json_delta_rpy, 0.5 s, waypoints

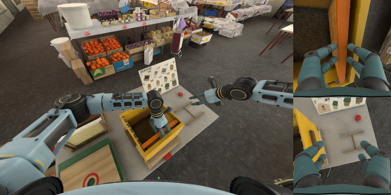R 490 -311 1078, 48 18 -86, 34 -94 0, 84, tips 19 -50 131, 19 50 131, -19 50 131, -19 -50 131. L 331 -80 984, -28 -20 -94, -76 -55 35, 22, tips 19 19 129, 19 -19 130, -19 -20 130, -19 19 130. Base. Head 0 50. Camera 130 -2 1519, 64 0 -77, 0 -100 0

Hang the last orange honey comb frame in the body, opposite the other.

{"right": {"position": {"x": 0.3, "y": -0.2, "z": -0.1}, "rotation": {"roll": -0.1, "pitch": 0.0, "yaw": 0.0}, "thumb": {"thumb_x": 0.0, "thumb_y": -0.2, "thumb_z": 0.0}, "index": {"index_x": 0.0, "index_y": 0.3, "index_z": 0.0}, "middle": {"middle_x": 0.0, "middle_y": 0.6, "middle_z": -0.7}, "ring": {"ring_x": 0.0, "ring_y": -0.7, "ring_z": -0.2}}, "left": {"position": {"x": 3.0, "y": 4.8, "z": 32.2}, "rotation": {"roll": -3.1, "pitch": 4.2, "yaw": 0.0}, "grip": 0.19, "thumb": {"thumb_x": 0.0, "thumb_y": -2.0, "thumb_z": 0.7}, "index": {"index_x": 0.0, "index_y": 5.6, "index_z": -1.5}, "middle": {"middle_x": 0.0, "middle_y": 5.6, "middle_z": -1.5}, "ring": {"ring_x": 0.0, "ring_y": -4.9, "ring_z": -1.3}}, "base": {"forward": 0.1, "left": 0.0, "turn_left": 0.0}}
